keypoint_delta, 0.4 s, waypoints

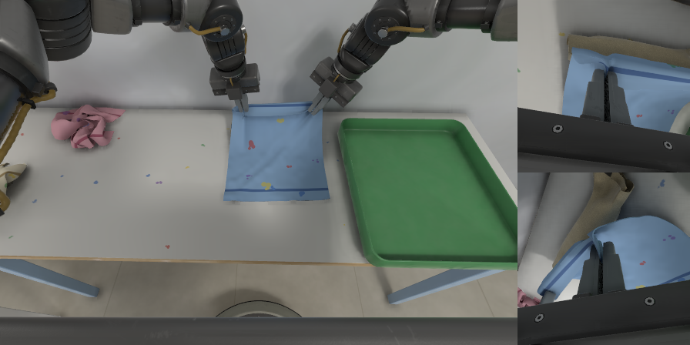R 150 451 525, -35 93 10, 71 33 -63, 2. L -42 451 533, 14 97 17, 99 -14 -5, 3. Base. Head 0 55. Camera 567, 0 82 57, 100 0 0

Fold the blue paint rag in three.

R500501515497497510504501505 L500502512504497515495498516 B500500500 E500500
